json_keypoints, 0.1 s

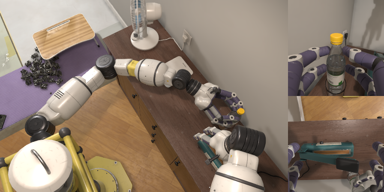R 748 -216 251, 0 0 -100, -2 100 0, 202, tips 29 -117 235, 29 116 235, -29 116 235, -29 -116 235. L 972 -96 204, 47 -86 -21, -88 -48 0, 29, tips 30 28 233, 29 -27 233, -29 -38 234, -29 39 234. Camera 402 -184 1280, 17 36 -92, 88 -48 -2
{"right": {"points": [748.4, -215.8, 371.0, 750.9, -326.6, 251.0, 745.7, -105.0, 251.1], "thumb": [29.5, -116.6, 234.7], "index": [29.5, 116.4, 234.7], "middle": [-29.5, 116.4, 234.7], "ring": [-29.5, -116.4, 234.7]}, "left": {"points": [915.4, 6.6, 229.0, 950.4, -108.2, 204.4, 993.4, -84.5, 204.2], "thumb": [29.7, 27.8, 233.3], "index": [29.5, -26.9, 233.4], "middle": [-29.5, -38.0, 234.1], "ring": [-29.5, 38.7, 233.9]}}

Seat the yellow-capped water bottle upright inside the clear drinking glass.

{"right": {"points": [748.2, -215.6, 371.3, 750.8, -326.4, 251.2, 745.5, -104.7, 251.3]}, "left": {"points": [915.7, 5.6, 203.1, 957.3, -105.5, 178.4, 987.1, -89.2, 178.2], "thumb": [29.7, 18.7, 230.3], "index": [29.5, -12.8, 229.0], "middle": [-29.5, -19.1, 228.2], "ring": [-29.5, 20.7, 228.6]}}
